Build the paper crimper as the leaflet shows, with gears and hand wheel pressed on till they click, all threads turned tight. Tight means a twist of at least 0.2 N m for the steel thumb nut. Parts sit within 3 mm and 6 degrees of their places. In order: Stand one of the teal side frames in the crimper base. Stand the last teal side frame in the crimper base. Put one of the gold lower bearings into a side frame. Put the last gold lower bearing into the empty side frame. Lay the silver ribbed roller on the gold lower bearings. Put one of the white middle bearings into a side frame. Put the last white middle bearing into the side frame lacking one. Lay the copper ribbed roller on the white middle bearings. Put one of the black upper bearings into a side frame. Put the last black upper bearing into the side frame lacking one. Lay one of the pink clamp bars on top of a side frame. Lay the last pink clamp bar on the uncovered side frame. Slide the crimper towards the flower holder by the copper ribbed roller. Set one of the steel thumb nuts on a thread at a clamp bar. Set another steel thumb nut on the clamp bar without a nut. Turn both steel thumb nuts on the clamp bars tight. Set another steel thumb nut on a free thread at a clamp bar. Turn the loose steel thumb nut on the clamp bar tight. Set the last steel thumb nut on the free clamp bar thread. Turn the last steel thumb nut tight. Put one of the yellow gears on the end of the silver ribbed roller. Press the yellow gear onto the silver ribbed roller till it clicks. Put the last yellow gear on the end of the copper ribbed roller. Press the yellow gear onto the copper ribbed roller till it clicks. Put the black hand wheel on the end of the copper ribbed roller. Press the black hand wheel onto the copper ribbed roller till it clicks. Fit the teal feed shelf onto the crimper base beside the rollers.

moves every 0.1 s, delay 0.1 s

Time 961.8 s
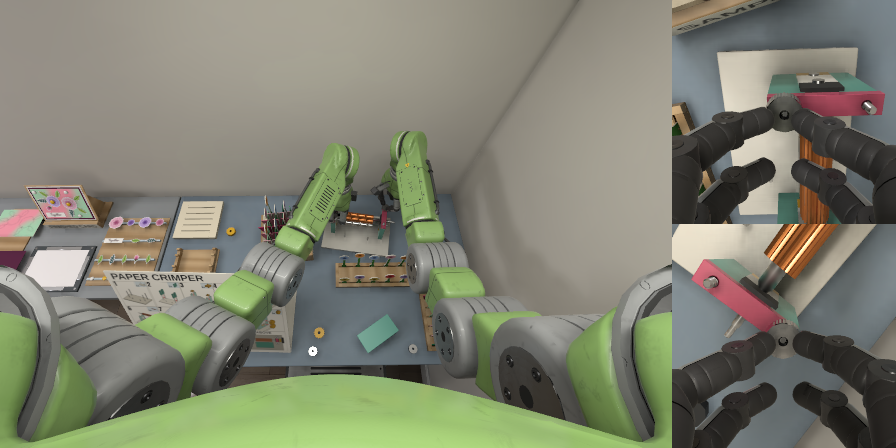C562 R542692370499600500466499594010t519487647i518514647m482513647r482487647e545629293 L500692359500600500541500591010t518512646i518486647m482487647r482513646e468626288 E500562

R500499496500516499500 L491503494500560500500t500504501
R500498500500489499500t499500500i500498499 L490504496500560500500
R499498504500466500500i500497499 L491504497500560500500
R497498506500452500500i500496498 L491503498500560500500
R495498507500446500500 L490503500499560500500
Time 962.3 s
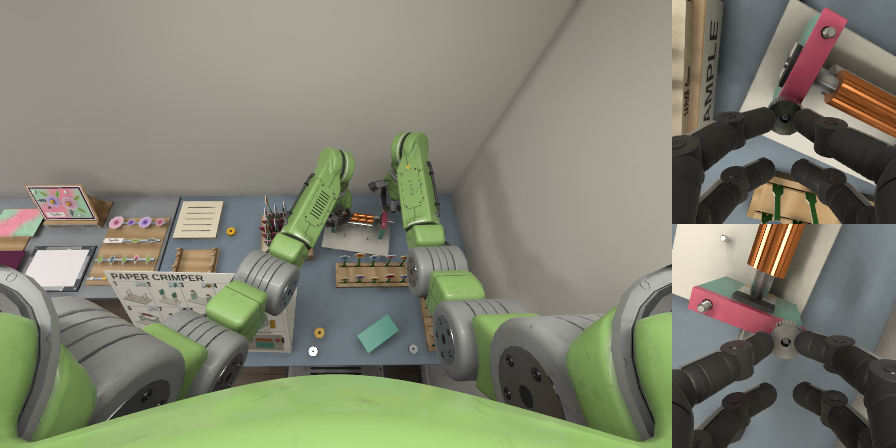C562 R543691370500600500458500591012t519487647i518514647m482513647r482487647e546628293 L496692356499600501600501507010t518513646i518487647m482487647r482513646e466626285 E500562

R494499506500444500500i500498499 L491503502499560500500t501503501
R493500504500443500500i500501500 L493502502499553500500
R492499502500443500500 L495500501500541500500
R491499501500444500500 L498499499500517500500
R491499498500444500500 L501497497500489500500
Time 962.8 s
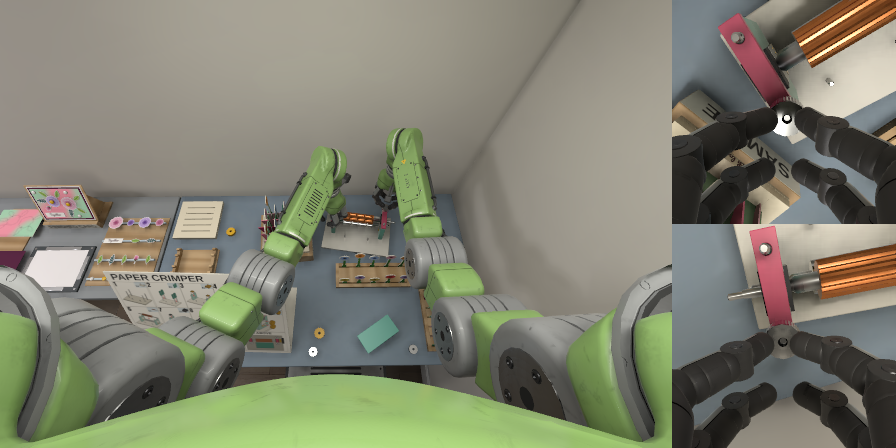C562 R539691372500600500402500521009t518487647i518512646m482513647r482487647e544626295 L493692357500600500571500430010t519514647i518488647m482487647r482513646e464624285 E500562

R492499496501443500500 L504497495499466500500t499499500
R493499495501443500500 L506498495500452500500t499498500
R493499493500444500500 L507499496500445500500i500499500
R494499493500444500500 L508499498500443500500
R496500491500443500500 L508499500500443500500
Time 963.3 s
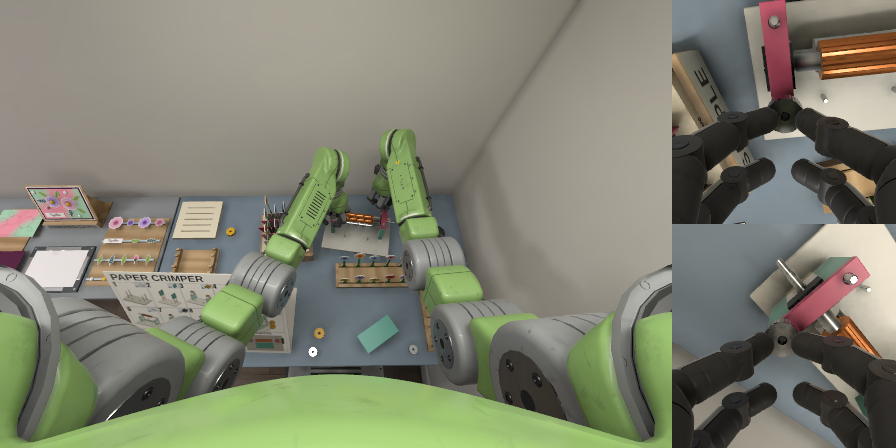C562 R535691370500600500440500420010t518487647i518513646m482513647r482487647e542625293 L495692355500600500600500493010t518514647i518488647m482487647r482513646e465626284 E500562

R497499491500443500500 L508499501500443500500
R499500490500444500500 L507499503500443500500
R501499490500444500500 L507499505500443500500
R503499491500444500500 L505499506501443500500
R504499492500443500500 L504499506501443500500
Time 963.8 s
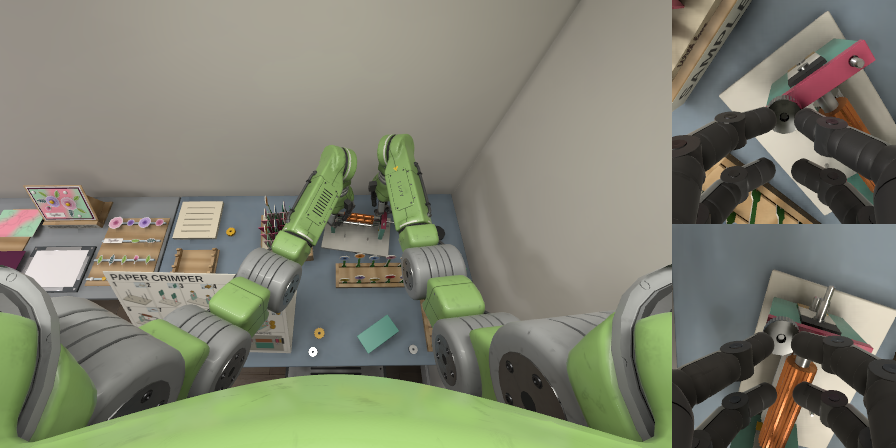C562 R534691366500600500538500407010t518487647i518513646m482513647r482487647e543625288 L499691357500600500557500582010t518514647i518487647m482487647r482513646e468626287 E500562

R505500493500443500500 L502500507500443500500
R507500494500443500500e503495496 L500499507500443499500
R508499496500444500500e503493498 L498499507500443500500
R508499497500444500500e503494500 L496499507500443500500
R506501498500451500500e503495501 L494500506500443500500
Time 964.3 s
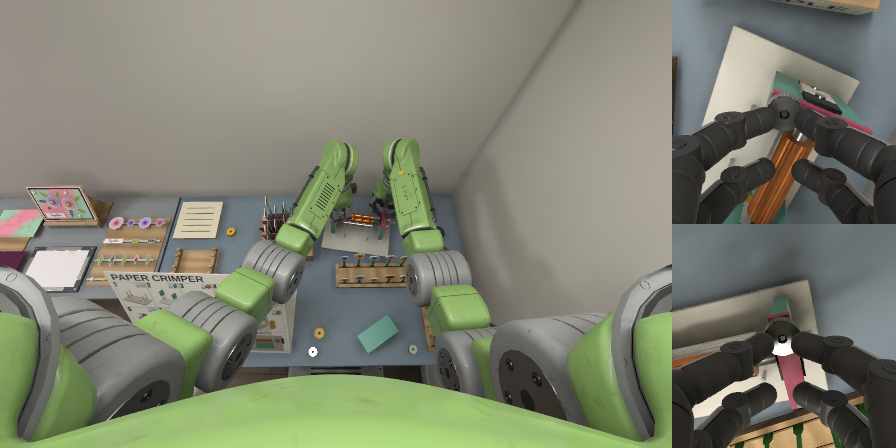C562 R537692363500600500597500475010t518487647i518513646m482513647r482487647e544624286 L500692361500600500467500594010t518514647i518487647m482487647r482513646e469626290 E500562

R505502499500462500500 L493499505500443500500
R502503499500485500500 L492499504501442500500
R498504498500511500500i500501501 L491500502500443500500
R494504498500534500500 L491500500500443500500
R491504499500549500500i500502502 L491499499500443500500
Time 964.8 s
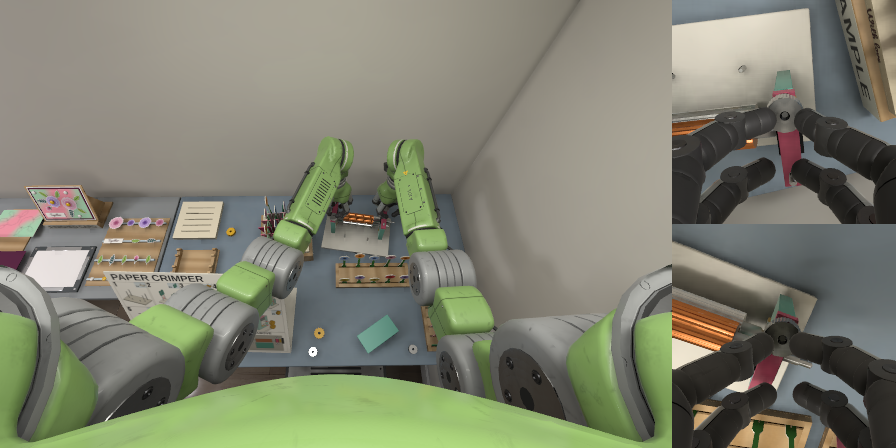C562 R539692364500600501599500513009t518487647i518511645m482513647r482487647e544623286 L496692364500600500400500509010t518514647i518487647m482487647r482513646e467627292 E500562

R490504500499556500500 L491499497500443500500
R491504501499557501500i500503502 L492499496500443500500
R492504502499558501500 L493500494500443500500
R492504503499558501500 L494500493500443500500
R493504504499558501500i500503503 L495501493500450500500
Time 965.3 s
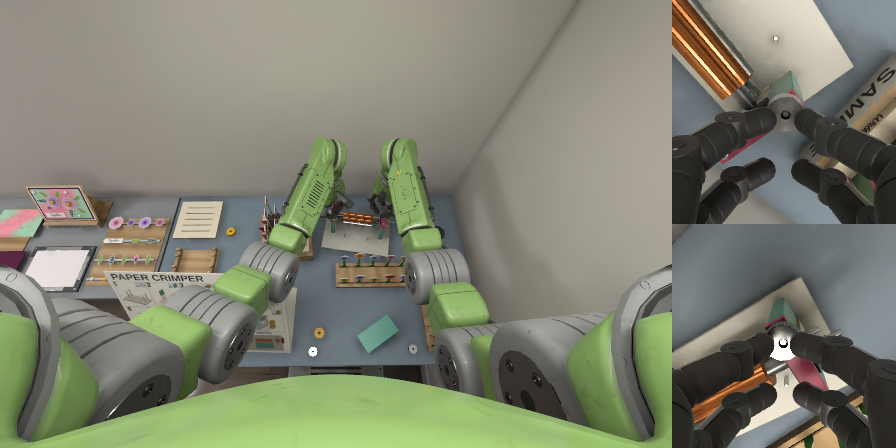C562 R535692366500600501565500424009t518487647i518512646m482513647r482487647e543625289 L492692363500600500442500418010t518514647i518487647m482487647r482513646e465630290 E500562

R495504505499558501500i500503503 L497502494500461500500
R497504506500558501500i500504503 L499504497500485500500
R499505506500557501500 L500505501500512500500
R500505506500557501500 L501505504500535500500
R502505506499558501500i500505503 L503504505499550500500t500499499
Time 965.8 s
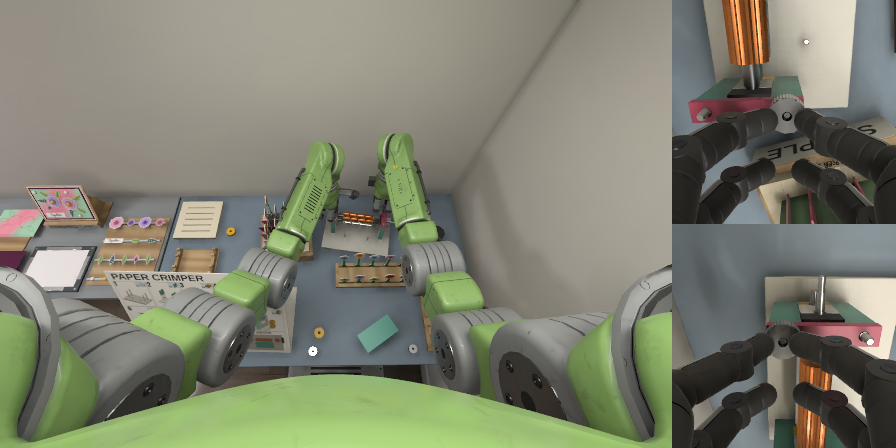C562 R535692370500600501468501405008t518487647i518511646m482513647r482487647e542625293 L491692362500600501468501405009t518513647i518488646m482487647r482513646e465630290 E500562

R504505506500558501500i500506503 L505504505499557501500i500498501
R506505505500558500500i500507503 L506504505500558501500
R507505503500558500500i500507503 L507504502500558501500
R508505501500558500500i500507503 L508504500500559501500i500498502
R508505500501557500500i500508504 L508504498500559501500i500498502
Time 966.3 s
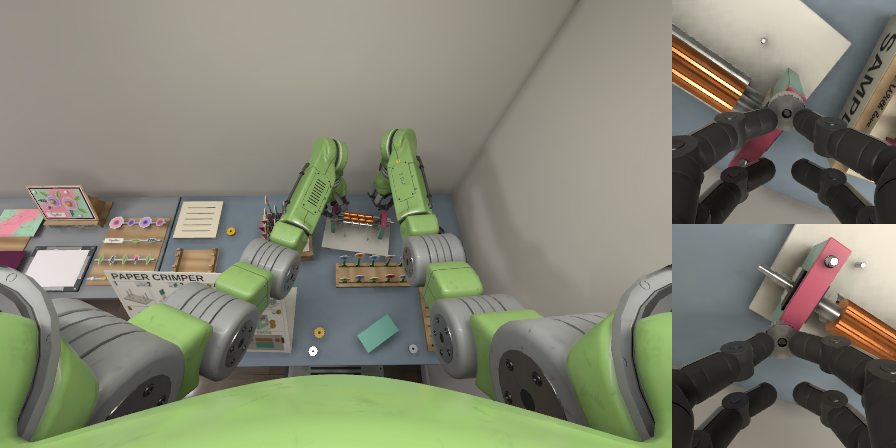C562 R538692373500600499402500479008t518487647i518511646m482513647r482487647e544625296 L495692365500600501403500476009t518513646i518488646m482487647r482513646e467627293 E500562

R508504498501557500500 L508504497500559501500
R508504496500558500500i500509504 L507505495499558501500
R508505494500558500500 L506505494500558501500i500497502
R506505492500558499500i500510504 L504505492500559500500
R505505491500558499500 L503505490500559500500
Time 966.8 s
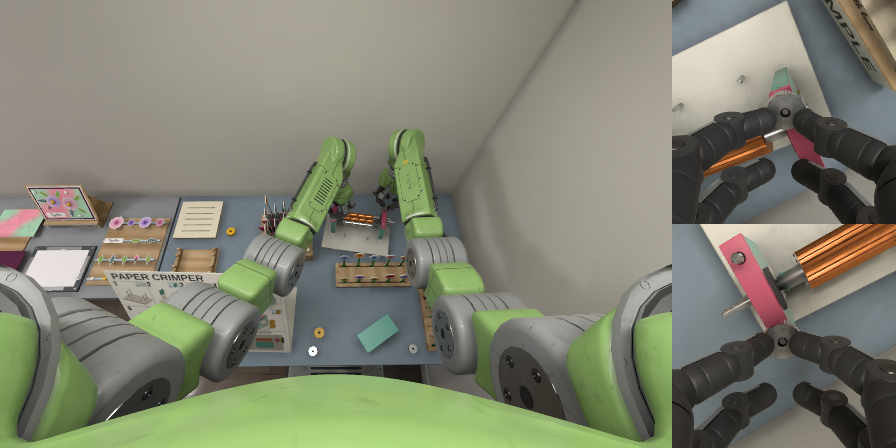C562 R541692372499600500424499565008t518487647i518511646m482513647r482487647e545627295 L499692364500600500423500564009t518513646i518487646m482487647r482513646e469625293 E500562

R503504492500551499500i500510504 L501505490500559500500i500498502
R502502493499540499500 L500505490500559500500
R501501496499515499500 L498505490500559500500
R500500501500488499500i500510503 L496505491501558500500i500498502
R498499505500464499500 L494505491501559500500
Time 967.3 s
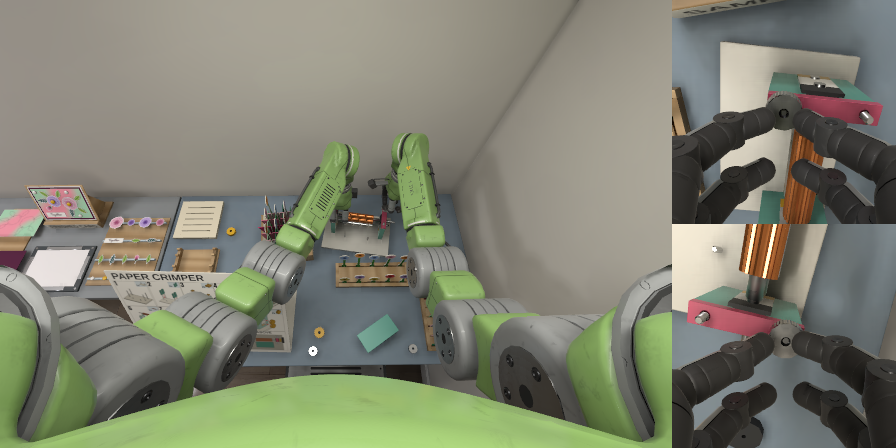C562 R543692369499600500487500599010t518487647i518513647m482513647r482487647e546630292 L500692360500600500517500599010t518513646i518487646m482487647r482513646e469626290 E500562

R495500507500449499500i500508502 L492506492500559500500i500499502
R493500508500441500500i500499499 L491506494500559500500
R492499506500439500500i500493497 L490505495500559500500
R491499505500439500500i500493497 L490505496500559500500
R491500502500439500500i500495498 L490505498499558500500
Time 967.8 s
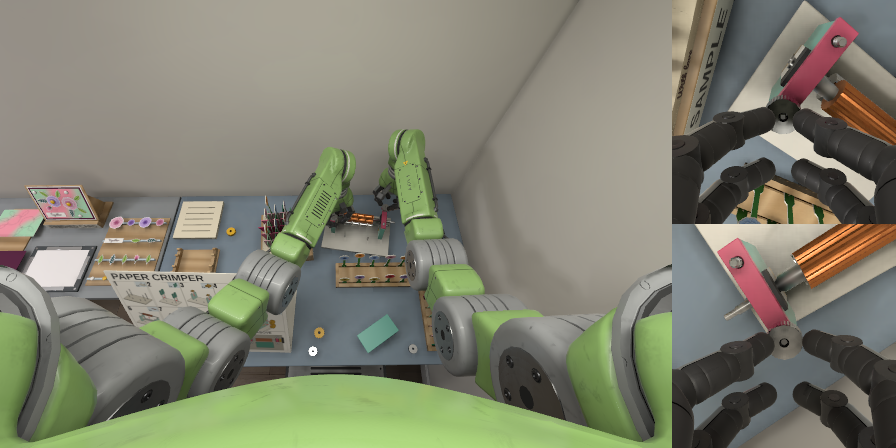C562 R540692372500600500409500543014t518487647i518517648m482513647r482487647e544626295 L497692356499600501597501525009t518513646i518487646m482487647r482513646e466627285 E500562

R491499500500439500500 L491505500499559500500
R491500498501439500500 L492505502499559499500i500497503
R492500497501447500500i500499500 L493503502499551499500
R494500497500458500500 L495500501499541500500i500496503
R497500497500474500500 L497499501499526500500
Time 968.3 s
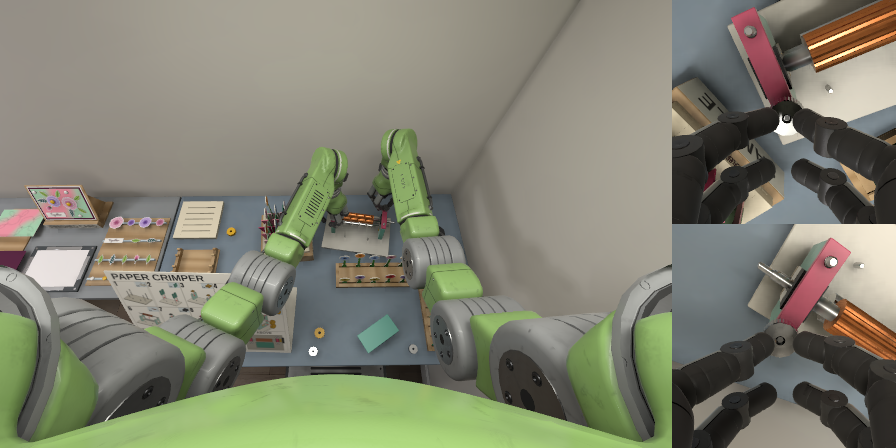C562 R536692372500600500417500444010t518487647i518513646m482513647r482487647e543625295 L493692357500600501576500435007t518513646i518489647m482487647r482513646e464625285 E500562

Li500495502
R500500499500498500500 L500500499500503500500
R500499499 Li500495501
hold
Li500495500
